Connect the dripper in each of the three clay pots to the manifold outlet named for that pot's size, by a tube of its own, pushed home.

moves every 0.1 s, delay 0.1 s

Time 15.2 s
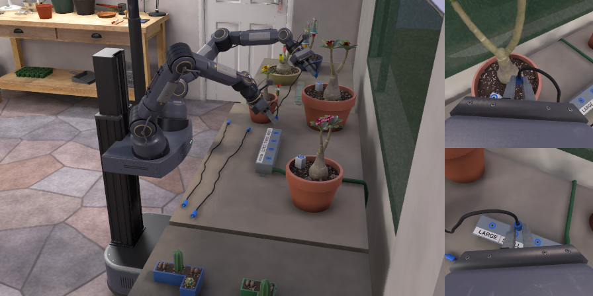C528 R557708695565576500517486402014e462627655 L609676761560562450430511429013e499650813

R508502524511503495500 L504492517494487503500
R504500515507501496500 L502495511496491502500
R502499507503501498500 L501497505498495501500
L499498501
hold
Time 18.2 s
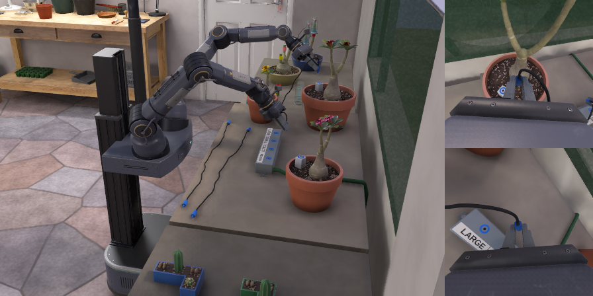C528 R569718698560580494553455428013e477638659 L611673768567560457446500416013e496647813

R507506491485488504500
R508506491485488505500
R508505491485488505500
R508505491485487505500
R507505490486487505500
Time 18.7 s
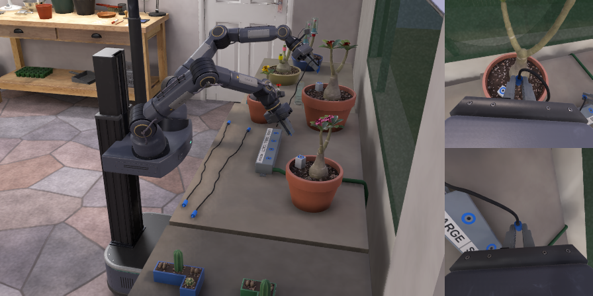C528 R574722694555582484571445456013e482643662 L611673768567560457446500416013e496647813

R507505490486488506500
R508505490485488506500
R508505491485488506500
R508505491486487506500
R508504491486487506500
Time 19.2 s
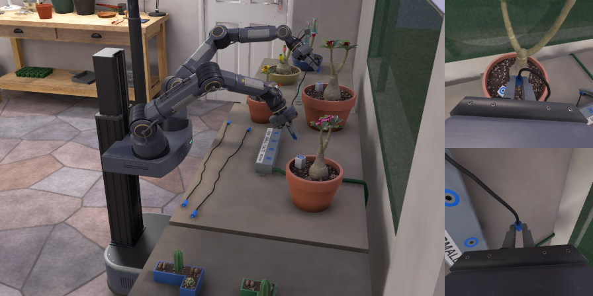C528 R578725690550583474583446488013e487648664 L611673768567560457446500416013e496647813

R508505490486488506500e509514504
R508504491486488506500
R508504490486488506500
R508503491486488506500
R508504491486488507500
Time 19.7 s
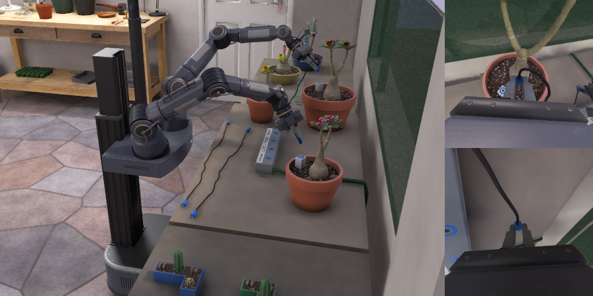C528 R583728685548581465588457521013e492654667 L611673768567561457446500416013e496647813

R508504491486487507500
R509504490486487507500
R509503490486487507500
R509503491486488507500
R509503491486488506500
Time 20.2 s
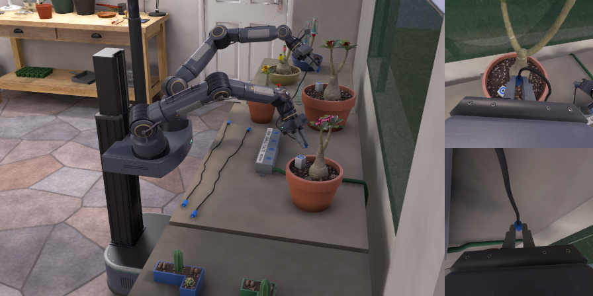C528 R588730680546577455584478549013e495660671 L611673768567560457446500416013e496647813

R509504491487489506500
R507506493489491505500
R504511495492493504500
R502514497495496502500
R500514498
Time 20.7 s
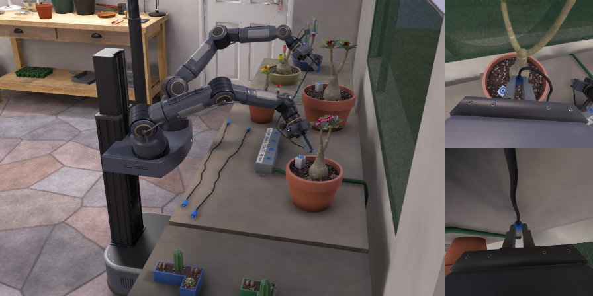C528 R593734677547571448575499566013e498666675 L611673768567561457446500416013e496647813

R499512499500499500500
R499507499
R499502499500500500513
hold
hold
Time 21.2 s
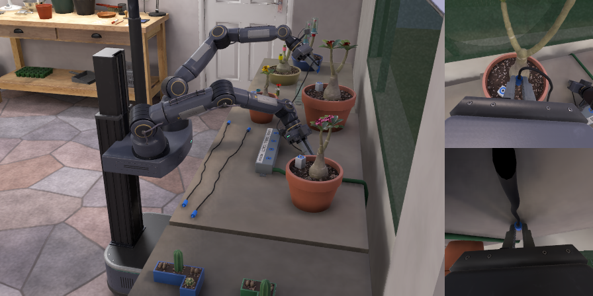C528 R593739676548571448574500568013e499669676 L611673768567560457446500416013e496647813

hold
hold
hold
hold
hold
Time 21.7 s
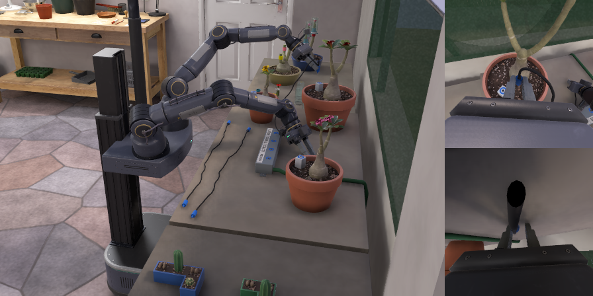C528 R593739676547571447574501567026e499669676 L611673768567560457446500416013e496647813

R498500500
R496500502
R495501504
R494502505
R495503504
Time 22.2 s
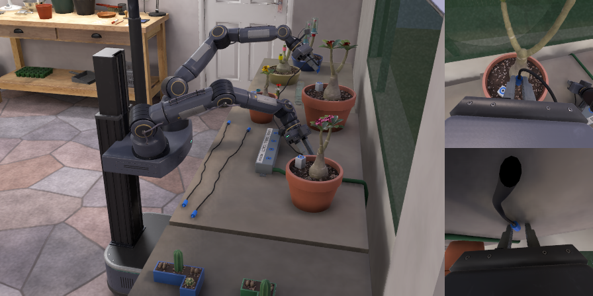C528 R592740677547570447574501567026e499669676 L611673768567560457446500416013e496647813

hold
hold
hold
hold
hold
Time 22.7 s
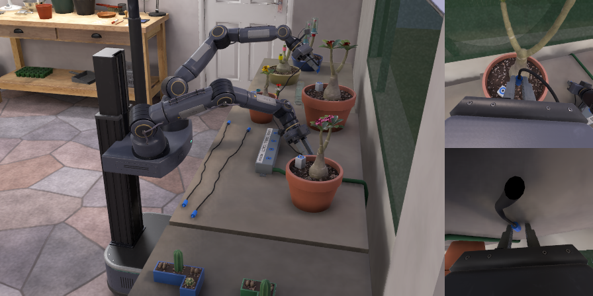C528 R592740678548570447574500567026e499668676 L611673768567560457446500416013e496647813

hold
hold
hold
hold
hold
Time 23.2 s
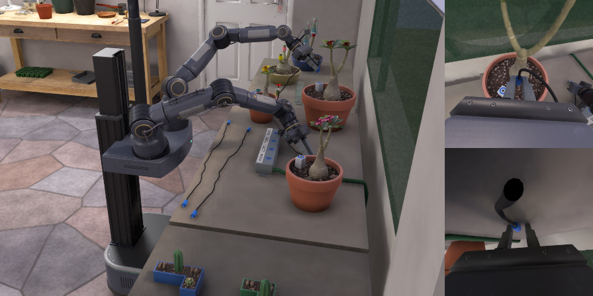C528 R592740678548570447574500567026e499668677 L611673768567560457446500416013e496647813

R494503504
R492503506501499501474
hold
hold
hold
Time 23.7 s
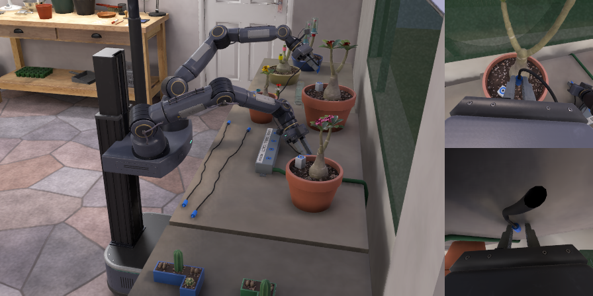C528 R591740679549569447574500568026e498667677 L611673768567560457446500416013e496647813

hold
R497502500501500501500
hold
hold
hold
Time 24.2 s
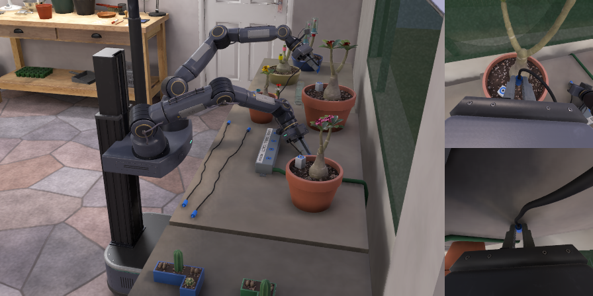C528 R590740679548570447574500568013e498667677 L611673768567560457446500416013e496647813

R497500499
R497497499
R498489499501501500500e500499496
R499480500
R497477500504503498500
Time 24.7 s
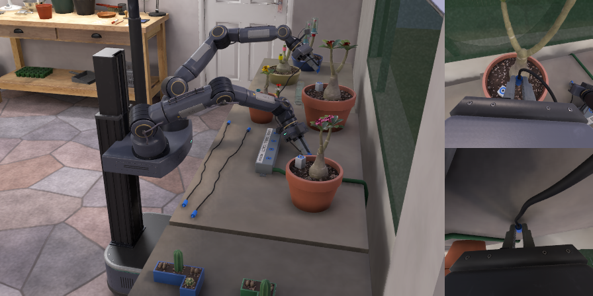C528 R590737680548571448574500567013e498666676 L611673768567560457446500416013e496647813

R494480503507506497500
R491486504510509495500
R490491506512511494500
R490494506513512493500
R489496507514512493500
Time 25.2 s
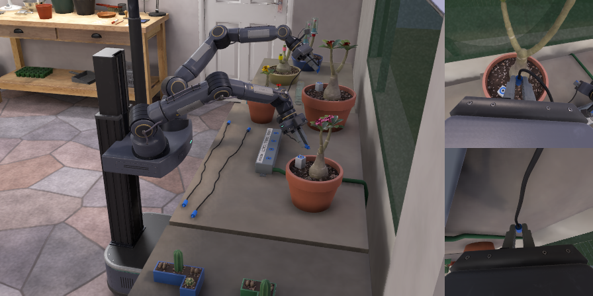C528 R587729682546575453582484555013e495660673 L611673768567560457446500416013e496647813

R489495506514512494500
R490495507514512494500
R490494507514512493500
R490495508514512493500
R490494507514512494500
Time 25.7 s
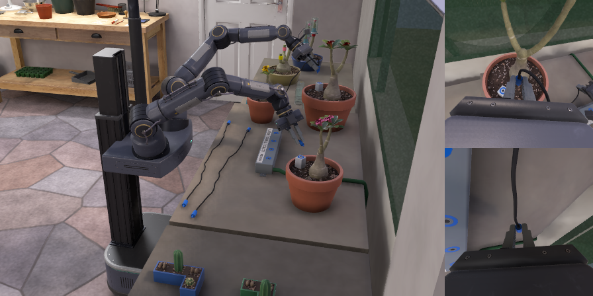C528 R582727686547580462588463530013e492654670 L611673768567560457446500416013e496647813

R490494507514512494500
R490494507514512494500
R491494507514513493500e494493490
R491494507514513494500
R491494507514512494500
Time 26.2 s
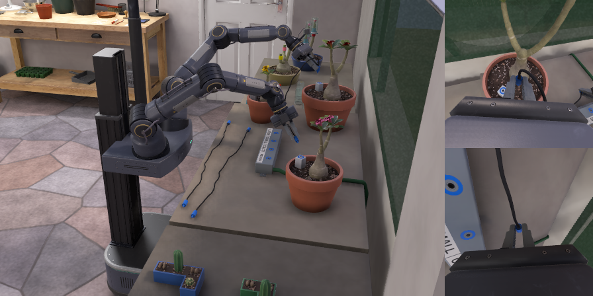C528 R578725690548582471587450502013e488649666 L611673768567560457446500416013e496647813

R491494507514512494500
R491493507515512494500
R491493507514512494500
R491492507514513494500
R491493507514512495500
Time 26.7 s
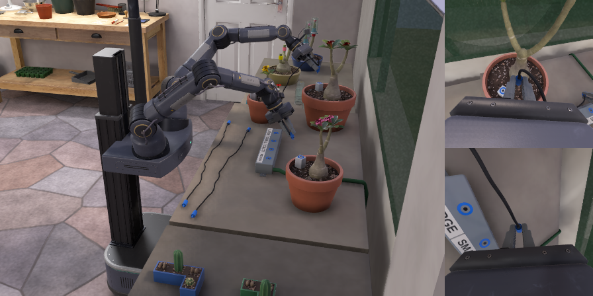C528 R574722694553583482576444467013e484644662 L611673768567560457446500416013e496647813

R491493507515512495500
R491493507515512495500
R491492507515512495500
R491492506515512495500
R491492506514512496500
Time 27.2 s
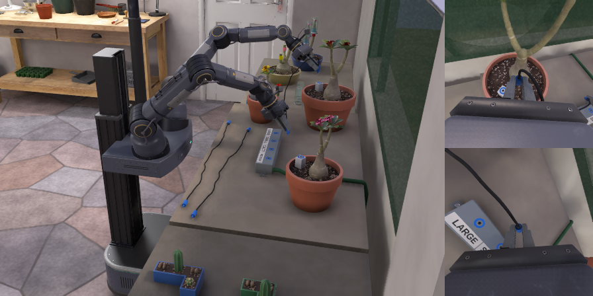C528 R570718698557582491560451437013e479639660 L611673768567560457446500416013e496647813

R492491506514512496500
R492491507515512496500
R491491506515512496500
R491491506515512496500e491494497
R492491506515512496500e491494497
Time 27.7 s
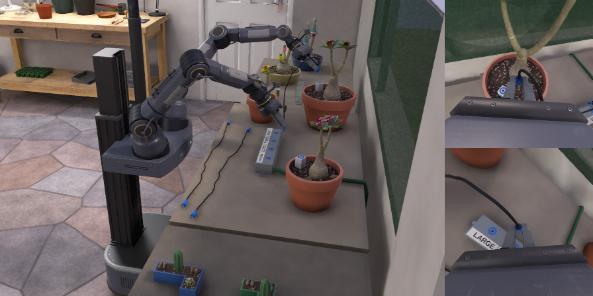C528 R566714701562578499541467415013e473634659 L611673768567560457446500416013e496647813

R492491505515512496500
R492490505516512496500
R492490505516511496500
R493491505514510497500
R493492504511508498500
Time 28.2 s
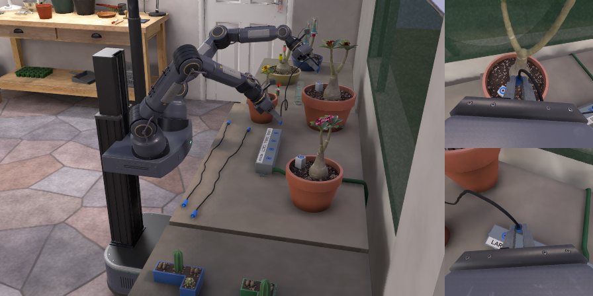C528 R562709705568573507520491402013e467630658 L611673768567560457446500416013e496647813

R495494502508506499500
R497497500504503499500
hold
hold
hold
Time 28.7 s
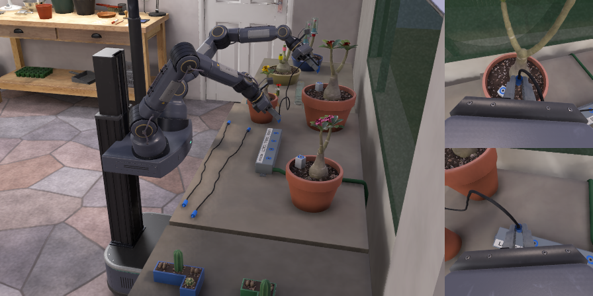C528 R561708706570571509512500401013e465628659 L611673768567560457446500416013e496647813

hold
hold
hold
hold
hold
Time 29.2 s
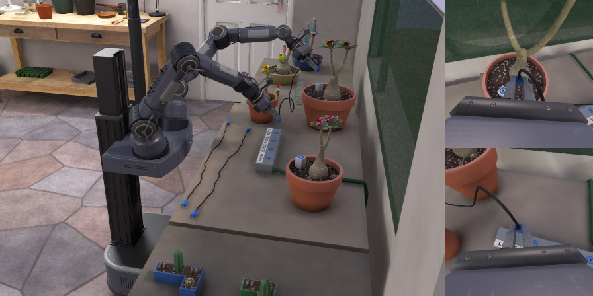C528 R561708706570571509512500401013e465628659 L611673768567560457446500416013e496647813

hold
hold
hold
hold
hold
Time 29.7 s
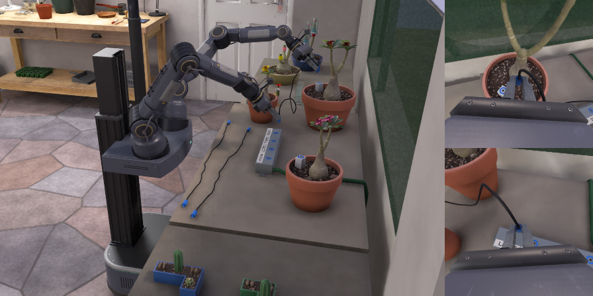C528 R561708706570571509513500401013e465628659 L611673768567560457446500416013e496647813

hold
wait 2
R498501501 L499500501
R497503503 L501503504
R496508508 L503507510500500501500
R494513511501501499500 L505512515
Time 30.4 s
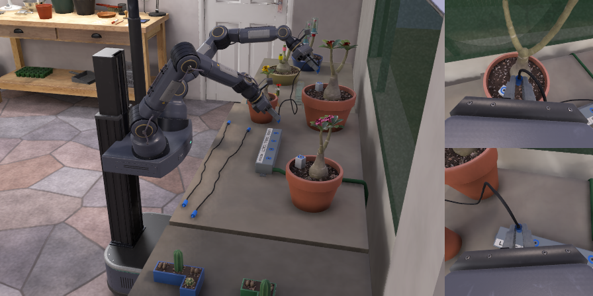C528 R560709707570571509513500401013e465628659 L612674769567561457446500416013e497647813

R494516512 L505515517500501500500
R494517511 L505516515
R495517509 L504514511
R496515506 L502513508
R497510503 L500509505
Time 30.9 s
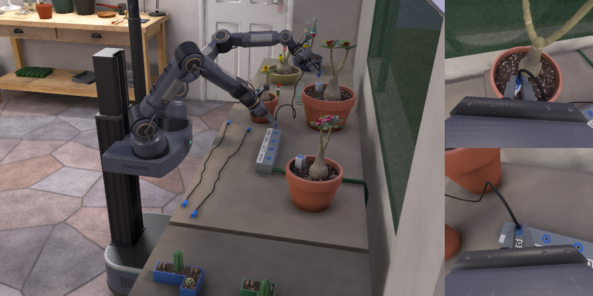C528 R558718713570570509512501401013e468629666 L615682777566561456445500417013e499653816

R498505501 L500505502
R498502501
hold
hold
R499499499
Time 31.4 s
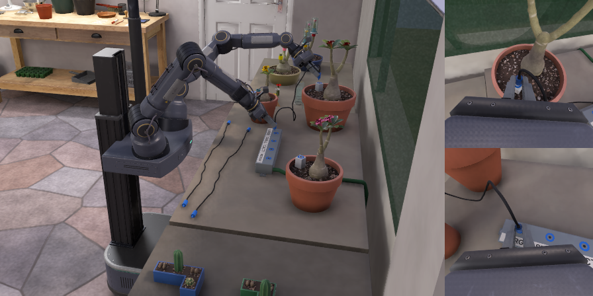C528 R558720714571570509512501401013e470630668 L616684778566561456445500417013e499654817

hold
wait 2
R500503499 L499502500e501505502
R500507499499500500500 L499506500500499499500e501505504
R501508499 L500507499
R500506500 L499505498
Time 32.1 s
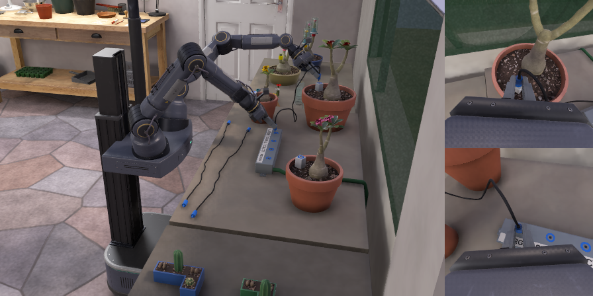C528 R558722714570571508512500401013e471631668 L616686779567560457446500416013e499655818

R500504499 L499504498
R500503499 L499503499
R501502500 L500502498
R502502500 L501501498
R503502500 L503502497
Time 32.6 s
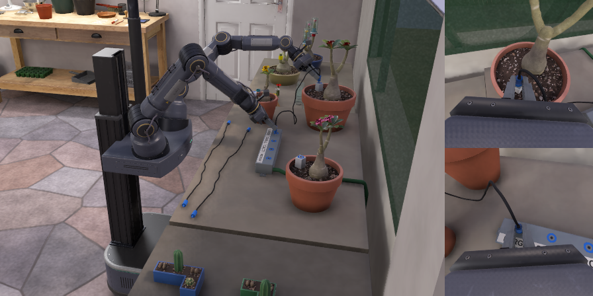C528 R559724714571570508511499401013e472632669 L616688778567560457446500416013e500656818

R503502500 L503502497
R502503499 L501503497
R500504499 L499503499
R498505499 L497504499
R497506499 L497506500
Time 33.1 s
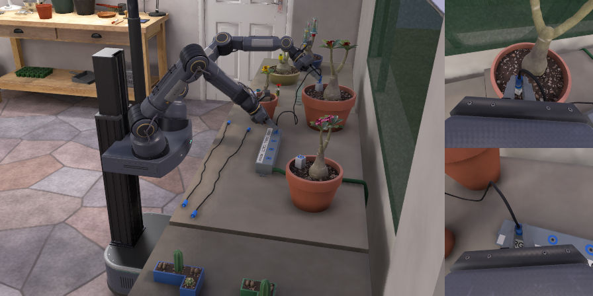C528 R560724714571570508512500401013e473633669 L617688778568560457446500416013e501656818

R497507499 L497506500
R497507499 L498507500
R497507499
L498507500
hold
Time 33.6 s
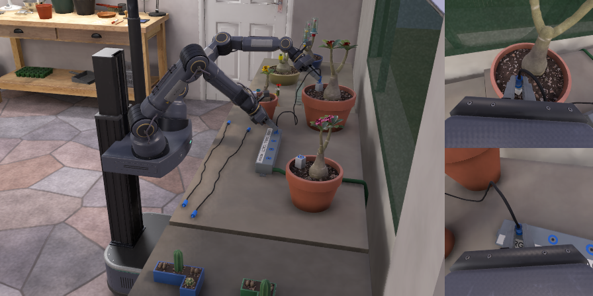C528 R560724714572569508512500401013e473633670 L617688778568559456446501416013e500657818

hold
R498512499500500503500 L499511499502500503500
R499516499500500504500 L499516499502500504500
R499520499 L499523499503500505500
R499524499499499505500 L500529499503501506500
R499525499 L500531499503501507500
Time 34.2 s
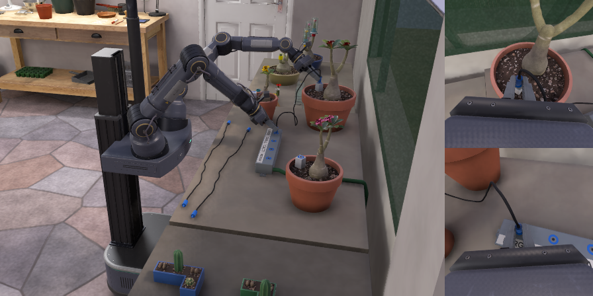C528 R560725714572569508512500401013e474633670 L617689778569559458447502415013e501657818

R500525499500500506500 L500532500
R499522499
R499521499 L499527500
R499516499499500505500 L499520500503501506500
R499511499499500504500 L499513500502501505500
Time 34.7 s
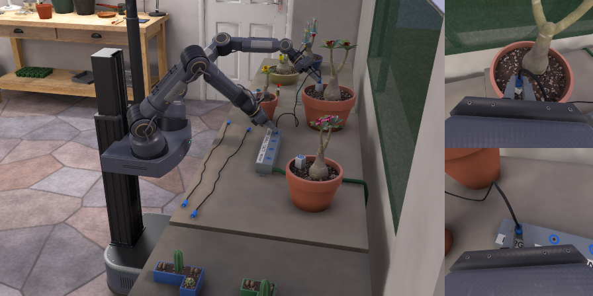C528 R560726714572569509512500401013e475634670 L617690778569559457446501416013e501657818

R499506499500500503500 L499507500501501504500
R499503499500500502500 L498502500500501503500
R498501499 L498499500
R498499499500500501500 L498498500501500501500
hold
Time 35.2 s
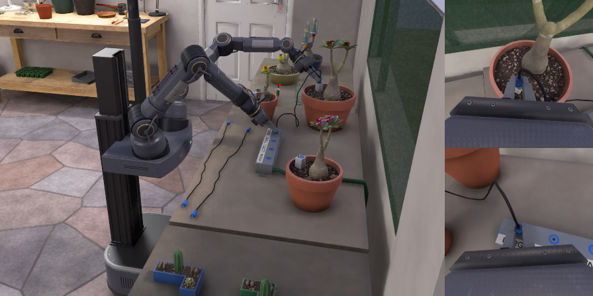C528 R560726714571570509512500401013e474633669 L617690778566561456445500416013e501657818

hold
hold
R498499499500500500519 L498498500500500500519
hold
hold
hold
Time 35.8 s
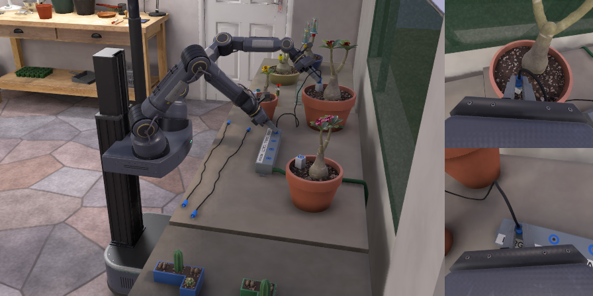C528 R560726714571570509512500401020e474633669 L617690778566561456445500416013e501657818

hold
hold
hold
R498498499 L497498500
R495496499 L495496502
R489490498 L489490505
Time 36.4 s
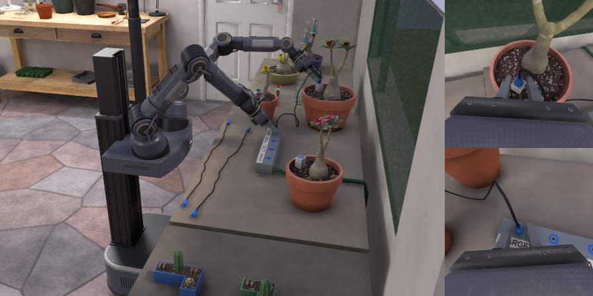C528 R560726714570571509512500401032e473633669 L617690778566561457445500416032e500656818

R483485497499500500504 L483486506501501499504
R479484493498500501500 L479484504503503499500
R479487489497499502500 L478485497504506499500
R482494483496498503500 L479489486507510499500
R484501478494497504500 L481492478509513499500
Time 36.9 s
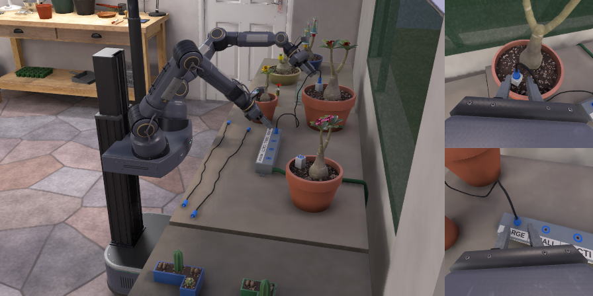C528 R552719711569572507513498401036e466628666 L609684780565562456442503419032e493651821

R484505475493497505500 L484496473511515499500
R484505473492497505500 L489499473512514498500e507500492
R483506472491497506500 L494503472513514496500e510502490
R482507469491496506500 L498506472514513495500e512502488
R481507467491496507500 L498507472515512495500
